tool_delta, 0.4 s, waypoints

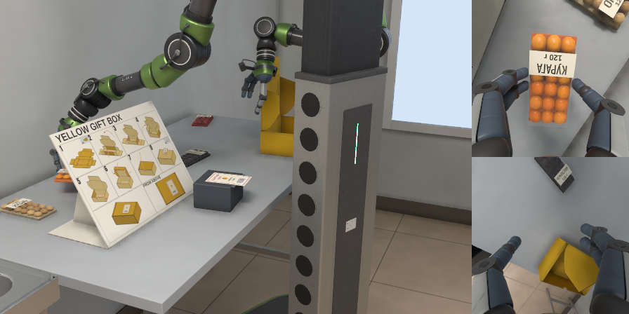R 55 415 1856, -29 94 19, -30 -28 91, 94, tips 0 -56 146, 12 54 147, -12 55 147. L -489 563 1609, -1 95 -31, -100 0 4, 65, tips 0 42 145, 12 -40 147, -12 -40 147. Base. Camera 632, 0 31 95, 100 0 0

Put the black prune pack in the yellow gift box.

R519505527493519440501t500500500i500500500m500500500 L491489479503497487486t500486498i500512499m500512499 B500500500
